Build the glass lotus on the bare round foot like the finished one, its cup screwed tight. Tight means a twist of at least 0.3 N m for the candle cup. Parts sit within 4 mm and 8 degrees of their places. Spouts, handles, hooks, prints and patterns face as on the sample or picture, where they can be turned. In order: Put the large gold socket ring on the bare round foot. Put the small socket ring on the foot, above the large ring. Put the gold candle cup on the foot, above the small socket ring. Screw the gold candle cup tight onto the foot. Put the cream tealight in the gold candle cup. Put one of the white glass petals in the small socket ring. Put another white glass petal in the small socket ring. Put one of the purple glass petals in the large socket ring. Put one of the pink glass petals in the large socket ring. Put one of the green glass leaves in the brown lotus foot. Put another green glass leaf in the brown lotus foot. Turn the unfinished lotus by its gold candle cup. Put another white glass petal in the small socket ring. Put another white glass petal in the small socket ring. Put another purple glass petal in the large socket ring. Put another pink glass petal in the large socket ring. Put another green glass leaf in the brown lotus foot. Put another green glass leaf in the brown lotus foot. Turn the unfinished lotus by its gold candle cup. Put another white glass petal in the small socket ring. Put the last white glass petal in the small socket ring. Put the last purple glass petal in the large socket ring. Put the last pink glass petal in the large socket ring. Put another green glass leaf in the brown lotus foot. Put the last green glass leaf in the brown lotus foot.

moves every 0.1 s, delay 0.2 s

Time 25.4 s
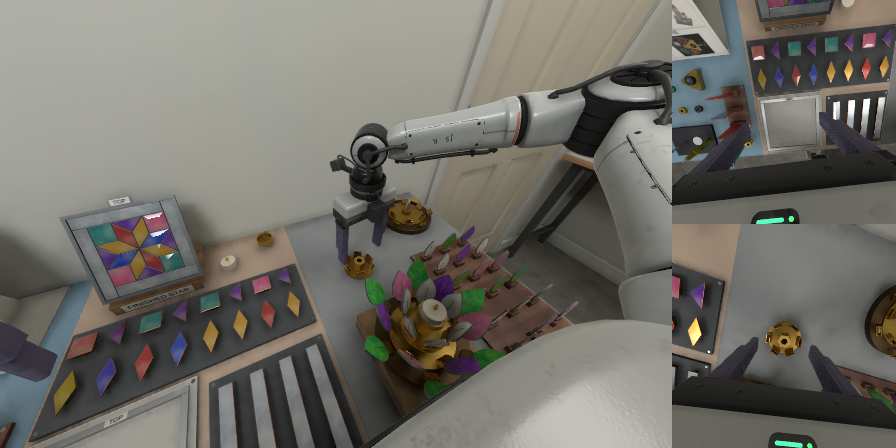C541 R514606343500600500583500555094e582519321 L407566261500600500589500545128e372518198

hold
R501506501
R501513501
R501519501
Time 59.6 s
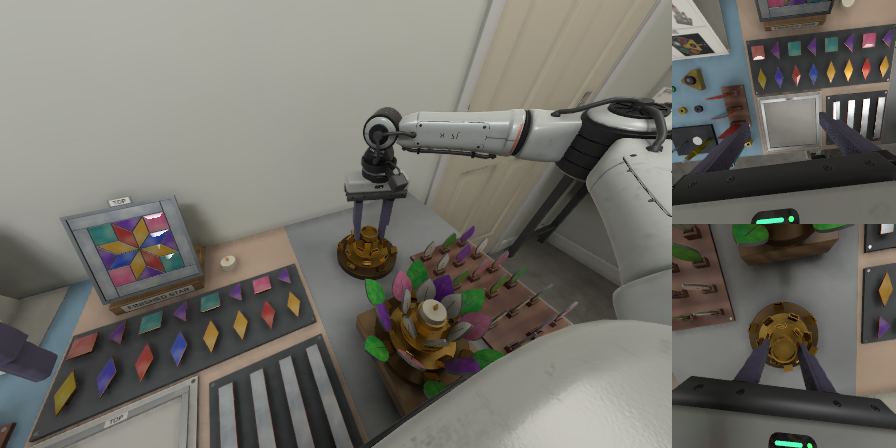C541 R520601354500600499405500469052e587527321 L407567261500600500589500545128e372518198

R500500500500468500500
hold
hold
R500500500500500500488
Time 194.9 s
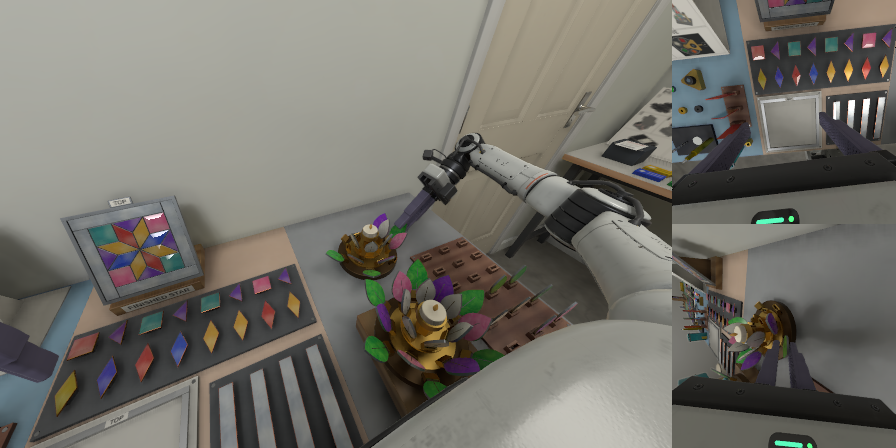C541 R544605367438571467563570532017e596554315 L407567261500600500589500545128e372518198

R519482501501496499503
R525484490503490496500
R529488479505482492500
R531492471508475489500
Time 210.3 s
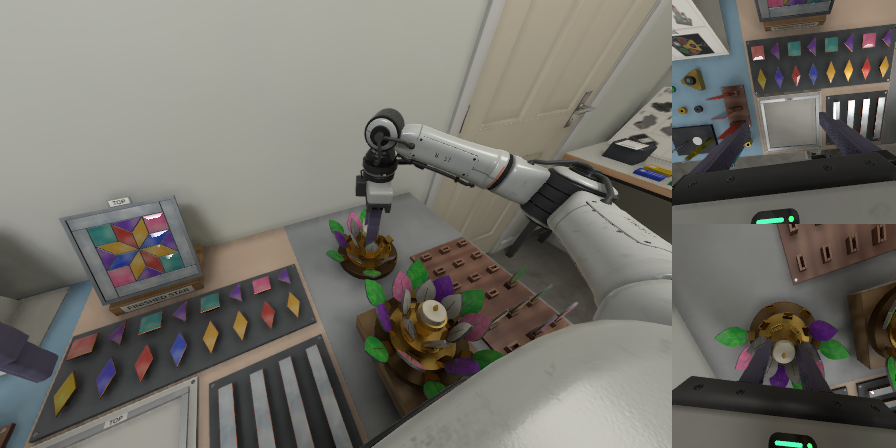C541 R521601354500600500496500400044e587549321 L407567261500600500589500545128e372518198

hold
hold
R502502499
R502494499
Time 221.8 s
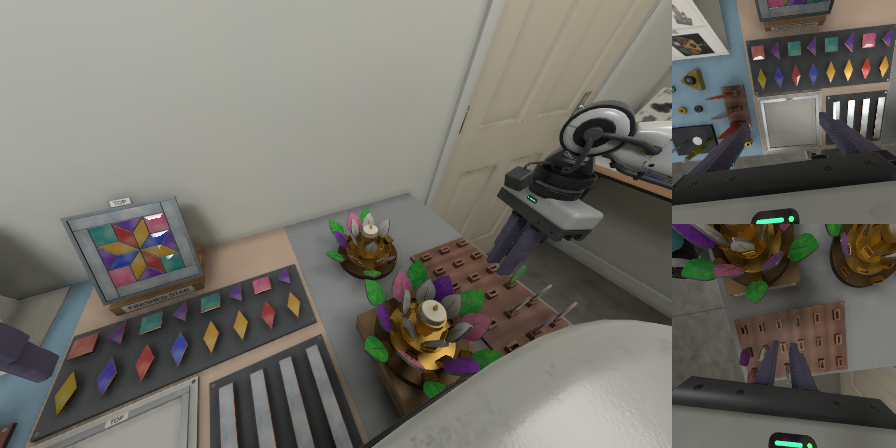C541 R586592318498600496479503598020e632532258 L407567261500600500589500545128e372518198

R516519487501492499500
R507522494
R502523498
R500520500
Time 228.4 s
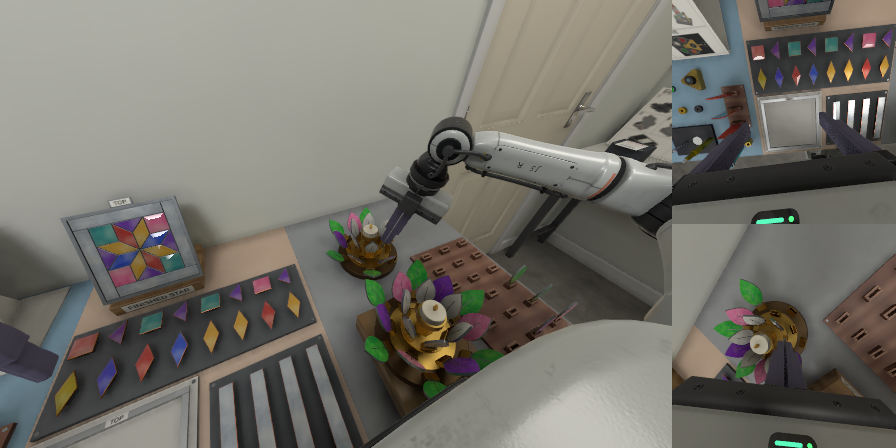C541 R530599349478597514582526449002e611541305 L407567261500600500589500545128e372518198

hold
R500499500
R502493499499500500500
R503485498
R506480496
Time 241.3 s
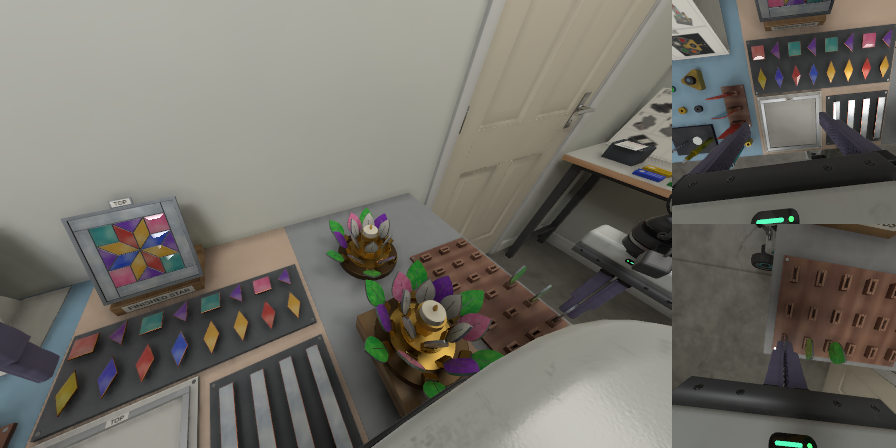C541 R616606305499600500460500591002e630537231 L407567261500600500589500545128e372519198

R500496500
R500488500
R497481500500501500500
R492478501499504499500
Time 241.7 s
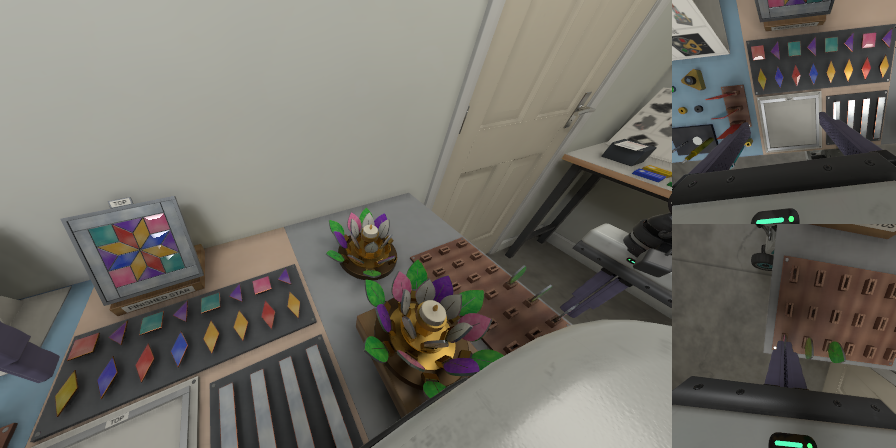C541 R616604306499600500460500591002e630537232 L407567261500600500589500545128e372519198

R482479503497510499500e504498516
R470484506495519499500
R460489510493527499500
R455494513491534500500
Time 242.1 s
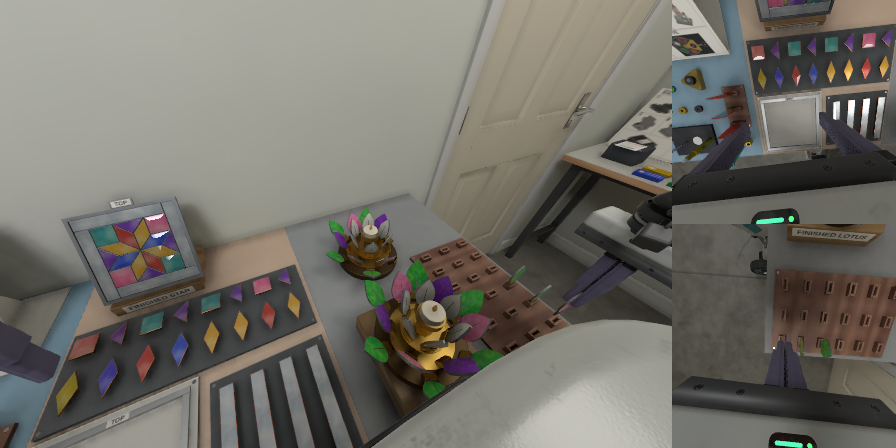C541 R606596307501600495480505598002e632536239 L407568261500600500589500545128e371519198

R453497519490538501500e500499557
R454498524490540502500e495503558
R456498528490540504500e492504551
R458497532491539505500e490504544
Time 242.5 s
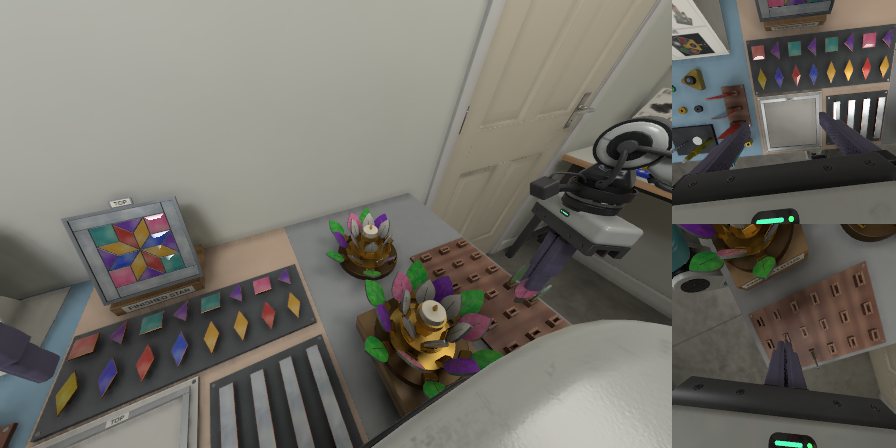C541 R588593315494598482528518594002e632533263 L407567261500600500589500545128e372519198

R459498534493539506500
R460498535494539507500
R461498536495538508500
R461499537496537508500
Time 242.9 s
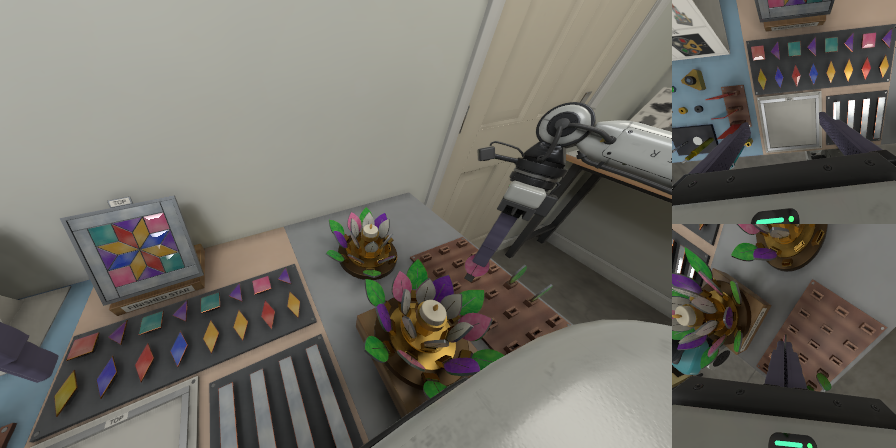C541 R570592329474594479572533561002e627535280 L407567261500600500589500545128e372519198

R462501537497537509500
R463503537498536509500
R466506533500529508500
R470510526501519505500
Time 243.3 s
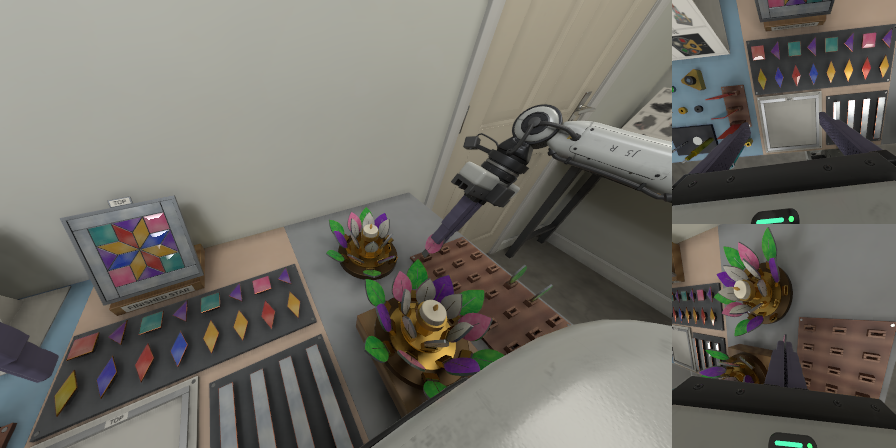C541 R553593345454589493588546513002e624536286 L407567261500600500589500545128e372519198

R477512517501511503500
R486513508
R493510502
hold
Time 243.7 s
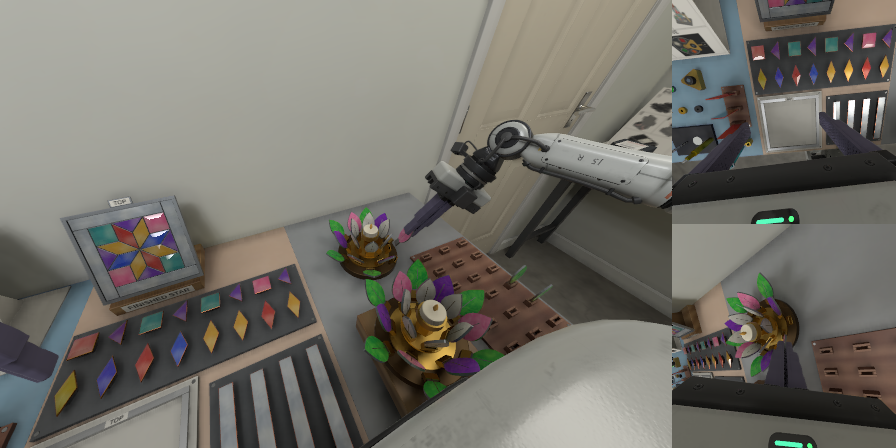C541 R543598353449586502586551496002e622538291 L407567261500600500589500545128e372519198

R500501500
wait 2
R500500500500500499500
R499501501
R498503501
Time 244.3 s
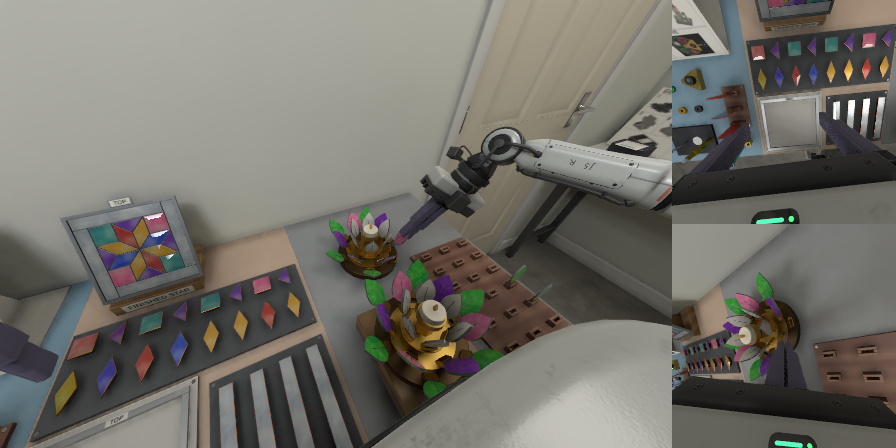C541 R542599353450586503586550497002e621538291 L407567261500600500589500545128e372519198

R498504500
R497504500
R497504500
R497504500
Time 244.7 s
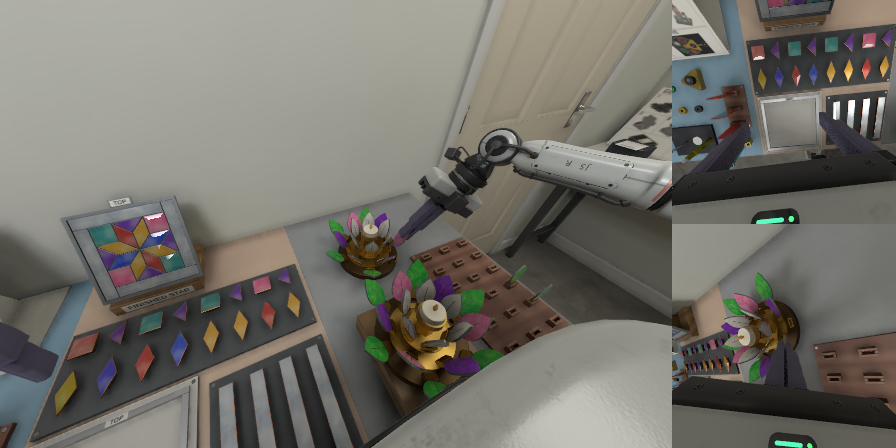C541 R542600353450587503587550497002e621538292 L407567261500600500589500545128e372519198

R498504500
R498504500
R498504500
R498504500
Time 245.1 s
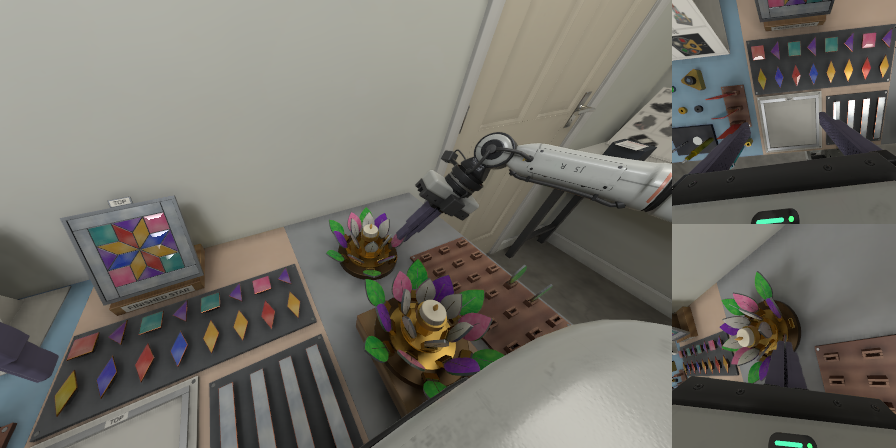C541 R540602353450587503587550497002e620539293 L407567261500600500589500545128e372519198

R497504500
R498503500
R499502500
hold
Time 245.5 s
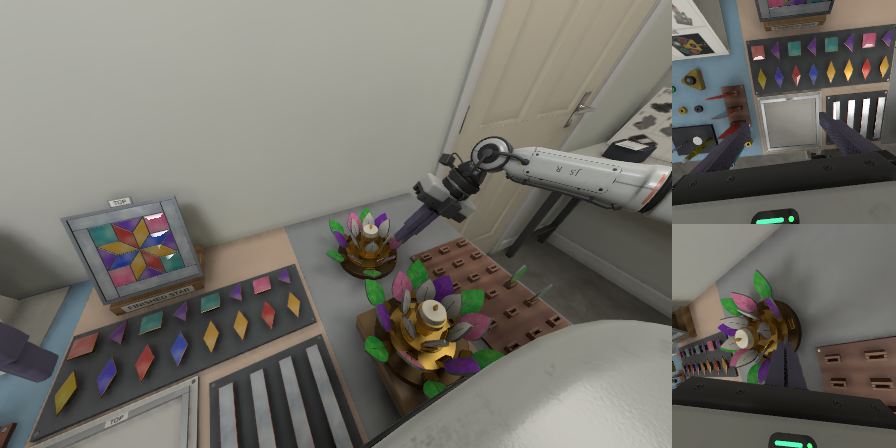C541 R539603354450587503587550497002e620539293 L407567261500600500589500545128e372519198

hold
R500500500
hold
hold
hold
R500500500500500500515
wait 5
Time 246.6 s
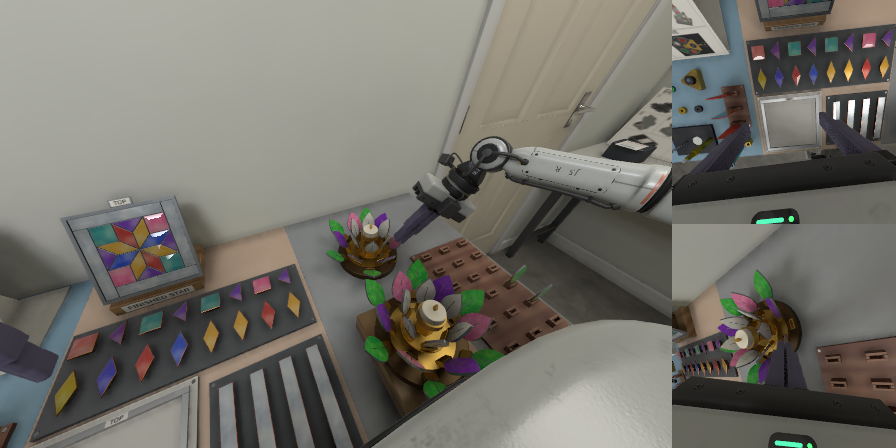C541 R539603353450587503587550497010e620539293 L407567261500600500589500545128e372519198

R501498500
R504493500
R509487500
R514481499500499499500
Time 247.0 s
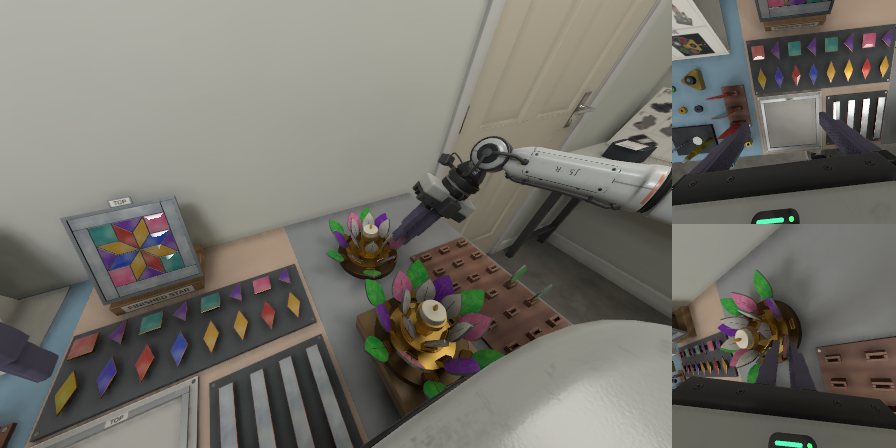C541 R540603353450587503587550497017e620539293 L407567261500600500589500545128e372519198

R519479496500495498503
R526482490500486497500
R532487486500477494500
R535492484501469492500
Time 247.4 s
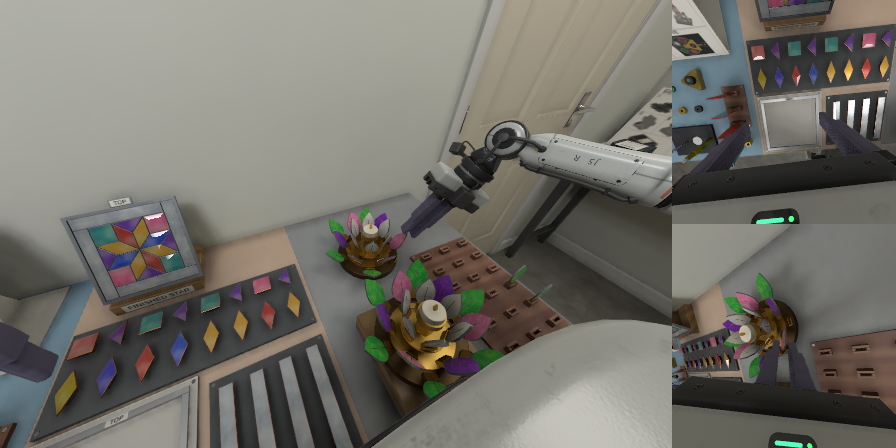C541 R547595352452588500588548502017e622537290 L407567261500600500589500545128e372519198

R536496483503464491500
R537498483504462491500
R538498484505462491500
R539499484506461492500
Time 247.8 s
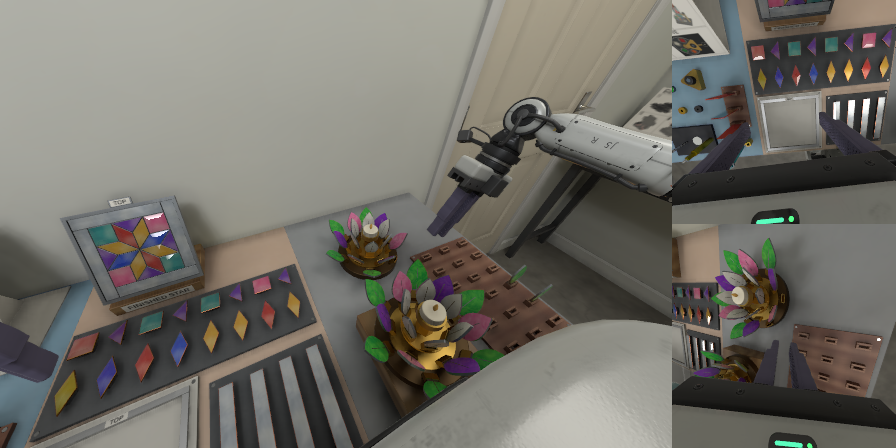C541 R562591345466593484582537544020e622537291 L407567261500600500589500545128e372519198

R539500484507461493500
R539501485508461494500
R539501486509461496500
R538502487510460497500e515496467
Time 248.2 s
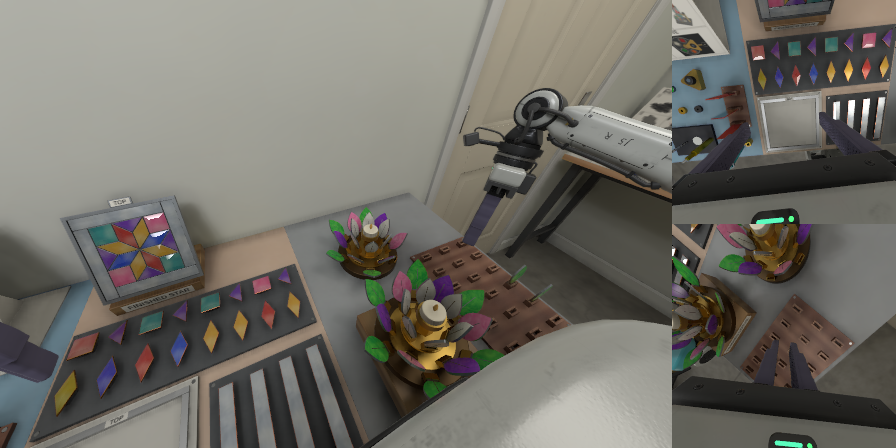C541 R579591338488597480546523586020e625535285 L407567261500600500589500545128e372519198

R537504487510460499500
R535506488509462500500
R532509488508467501500
R526513490506476501500
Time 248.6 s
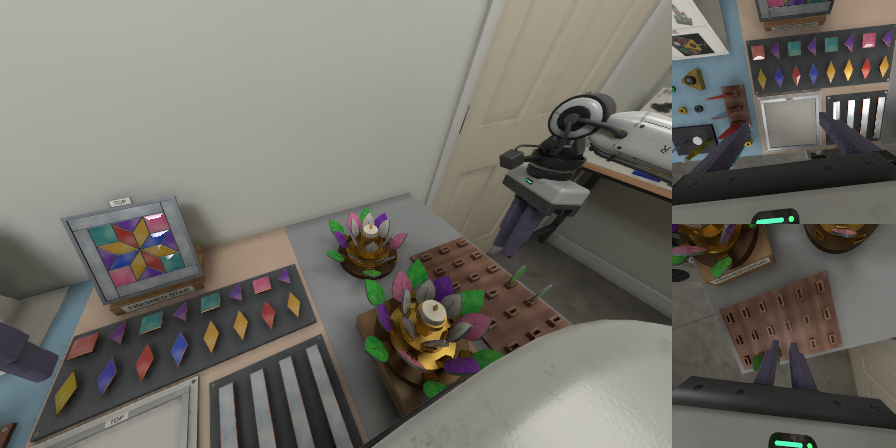C541 R596592332500600493490507599020e630533269 L407567261500600500589500545128e372519198

R518518493503486501500
R509523496501494500500
R503524499500498500500e501503496
R500520500
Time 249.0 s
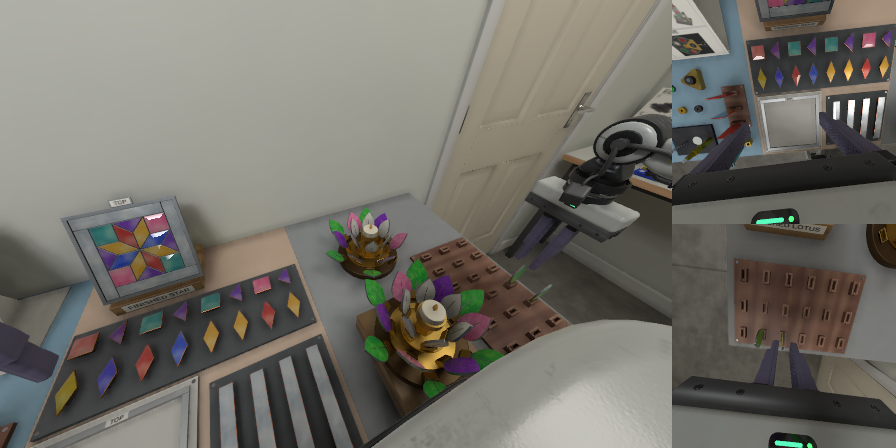C541 R605599329499600500460500592020e632532258 L407567261500600500589500545128e372519198

R499514501
R500507500
hold
hold
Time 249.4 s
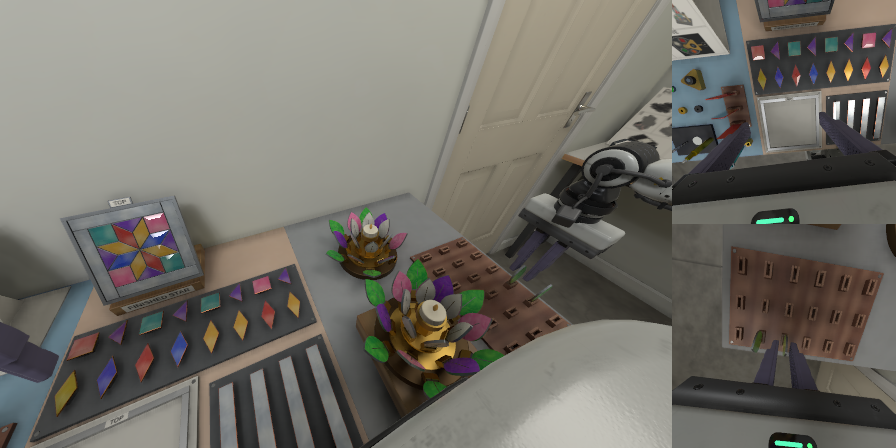C541 R606607328499600500459500591020e632532258 L407567261500600500589500545128e372519198

R500499500500500500480
hold
hold
hold
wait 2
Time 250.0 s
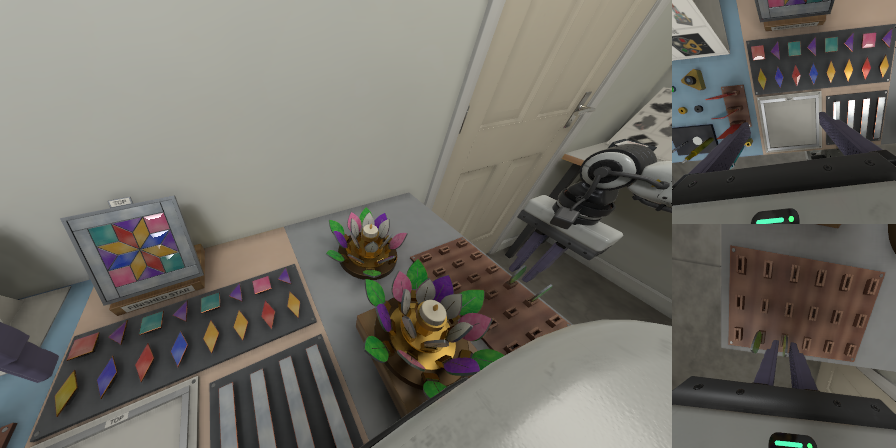C541 R606607328500600500459500591005e632532258 L407567261500600500589500545128e372519198

R500497500
R500490500
R498485502500501500500
R494483505499503499500
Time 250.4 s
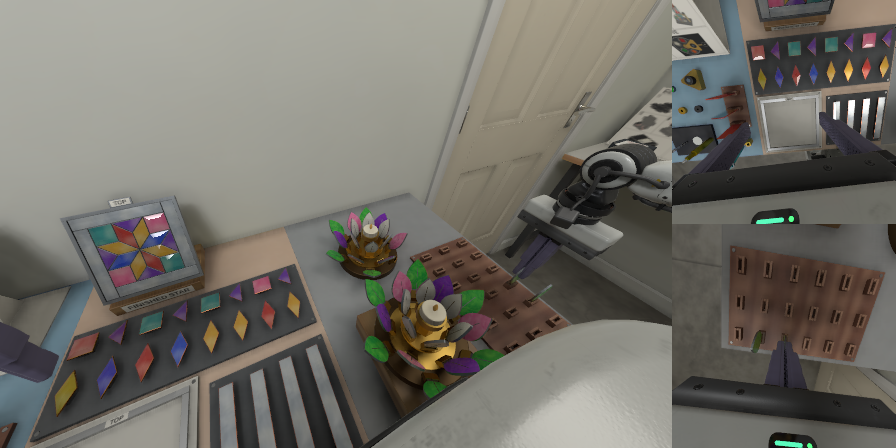C541 R606606328500600500459500591002e632532258 L407567261500600500589500545128e372519198

R487484511496507499500
R479487518492515498500
R473491523488524497500
R468495526485529497500
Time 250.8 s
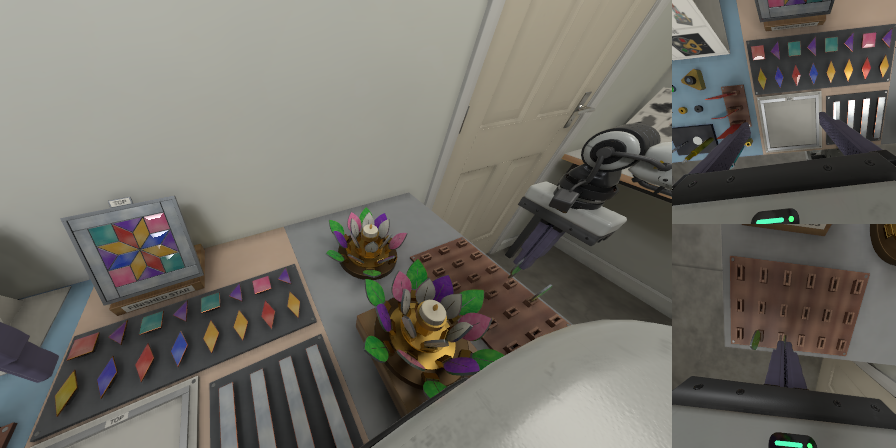C541 R600598333501600494471506596002e630533269 L407567261500600500589500545128e372519198

R465497527483532499500
R463498528483532501500
R462500528484532503500
R462501528485532505500
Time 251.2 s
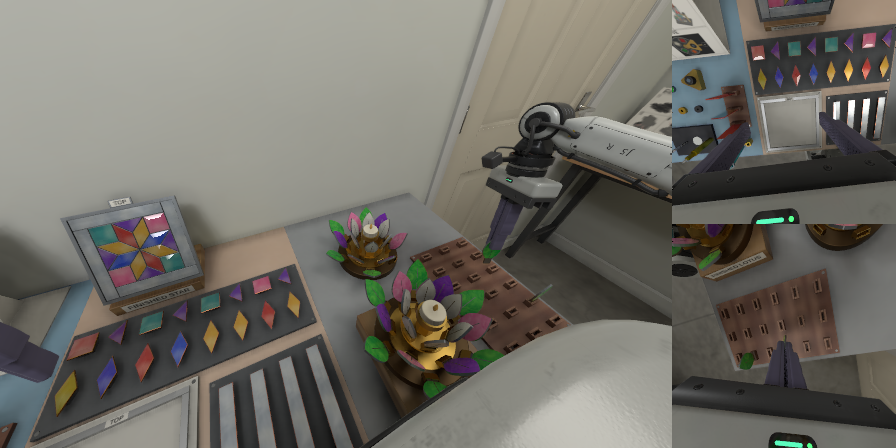C541 R588596343496596472511528595002e618538296 L407567261500600500589500545128e372519198

R462501528486532507500e469506532
R462501528487531508500
R462501529489530509500
R462503528490529511500
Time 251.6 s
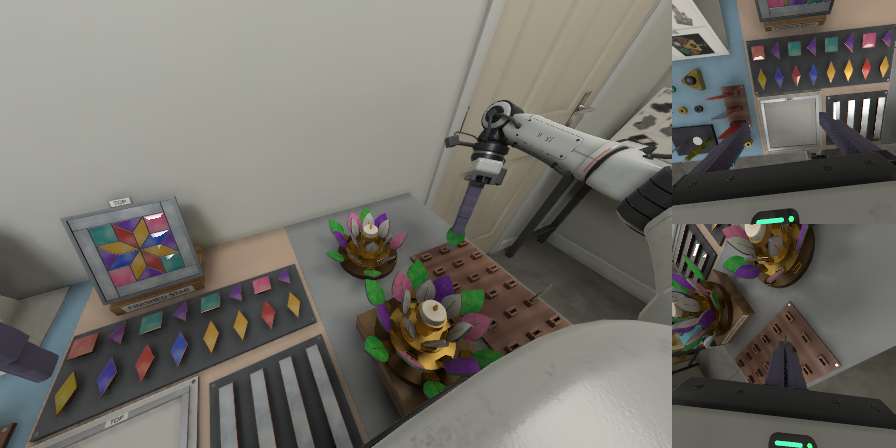C541 R571596355471586458548551571002e604542311 L407567261500600500589500545128e372519198

R463505525492527511500
R466508520495520508500
R472510513497512505500
R480511504499506503500
